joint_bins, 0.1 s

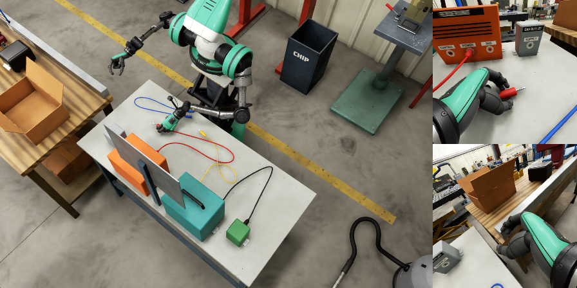R joints -38 49 43 137 32 -51 102, 443 -405 194, 71 41 -57, 50 -87 0, 32, tips 15 23 125, 24 70 125, 6 71 125, -10 40 66, -21 39 60. L joints 31 31 -58 112 3 -57 91, 483 -25 17, 20 -53 -82, -97 -19 -11, 29, tips 15 -25 124, 24 -69 125, 6 -69 125, -10 -40 66, -21 -39 59. Torso joints 290. Base. Camera 1181 1014 1936, -37 -32 -87, -64 77 -1

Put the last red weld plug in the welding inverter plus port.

128 128 128 128 128 128 128 85 128 128 128 128 128 128 128 128 128 128 128 128 128 128 128 128 128 128 128 128 128 128 50 128 124 128 128 132 128 128 130 128 128 128 128 128 128 128 128 128 128 128
